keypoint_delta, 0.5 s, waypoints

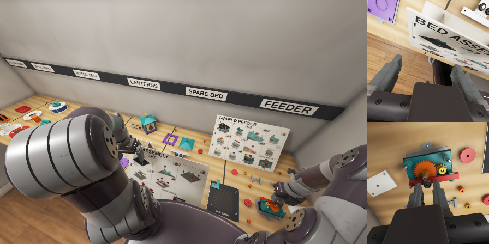R 457 685 173, -1 100 -3, -95 0 31, 21. L -245 514 302, -1 100 1, 100 1 -9, 94. Base. Camera 1586, 0 69 73, 100 0 0

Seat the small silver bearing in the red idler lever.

R498500494503499508503499508 L500500500 B500500500
